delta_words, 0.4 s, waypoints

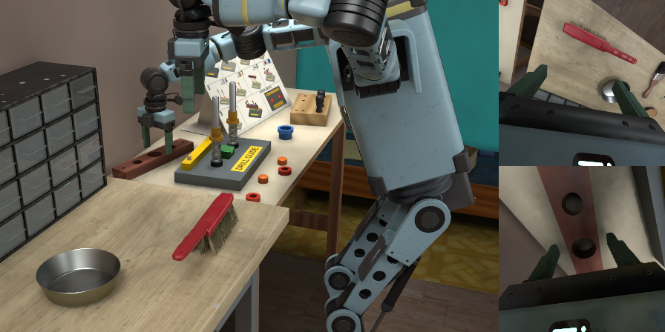R -279 737 1835, -1 100 0, 81 0 -59, 80. L -107 382 1212, 0 100 0, -10 0 -100, 110. Base. Camera 786, 0 40 92, 100 0 0

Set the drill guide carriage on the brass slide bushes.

R right 1 down 28 tipaway 0 L right 0 B500500500
